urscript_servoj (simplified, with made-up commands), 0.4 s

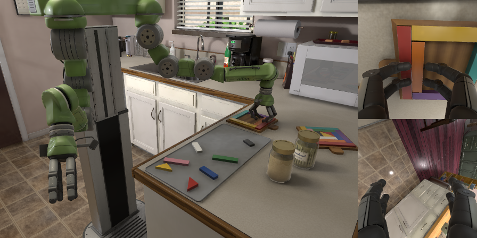R joints 35 -22 53 98 37 -112 28, 468 -462 1090, 51 -35 -79, 72 -32 61, 126, tips 18 -74 147, 18 74 147, -18 74 147, -18 -74 147. L joints 35 31 45 18 38 -116 1, 547 521 986, -1 0 -100, -100 5 1, 24, tips 18 21 131, 18 -19 131, -18 -19 131, -18 20 131. Torso joints 815. Base. Camera 1008 -638 1517, -61 68 -41, 75 66 0
right: servoj([0.6070, -0.3838, 0.9310, 1.7189, 0.6433, -1.9509, 0.4854])
right: rq_move(0)
right: set_thumb([0.018, -0.074, 0.147])
right: set_index([0.018, 0.074, 0.147])
right: set_middle([-0.018, 0.074, 0.147])
right: set_ring([-0.018, -0.074, 0.147])
left: servoj([0.6044, 0.5457, 0.7841, 0.3152, 0.6668, -2.0185, 0.0188])
left: rq_move(206)
left: set_thumb([0.018, 0.021, 0.131])
left: set_index([0.018, -0.019, 0.131])
left: set_middle([-0.018, -0.019, 0.131])
left: set_ring([-0.018, 0.020, 0.131])
set_torso([0.815])
set_base([0.000, 0.000, 0.0000])

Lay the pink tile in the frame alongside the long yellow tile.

right: servoj([0.6081, -0.3840, 0.9311, 1.7190, 0.6442, -1.9508, 0.4848])
left: servoj([0.5127, 0.2670, 1.1004, 0.3764, 0.7512, -2.1678, 0.0736])
left: rq_move(179)
left: set_thumb([0.018, 0.028, 0.131])
left: set_index([0.018, -0.027, 0.131])
left: set_middle([-0.018, -0.027, 0.131])
left: set_ring([-0.018, 0.027, 0.130])
set_base([0.000, 0.000, -0.0001])
